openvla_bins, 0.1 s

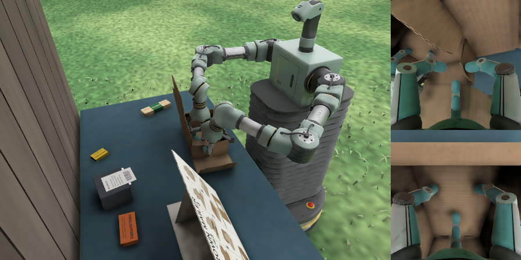R 24 11 1364, 3 79 61, 96 15 -24, 78, tips 0 -48 147, 41 23 146, -40 23 146. L 34 56 1206, -30 48 82, 12 88 -47, 39, tips 0 28 133, 24 -14 133, -24 -14 133. Base. Camera 853, -3 -79 -61

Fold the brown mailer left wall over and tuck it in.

128 128 128 128 128 128 141 128 128 128 128 128 128 128 128 128 126 124 133 128 128 128 71 128 128 128 128 128 128 128 128 128 128 128 128
